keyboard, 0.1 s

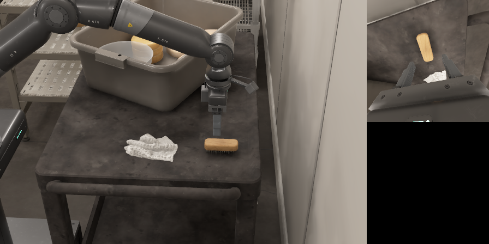R 75 859 1227, -1 100 0, -8 0 -100, 70. Camera 1781, -1 57 82, 100 2 0

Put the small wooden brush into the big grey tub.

> d1 f9
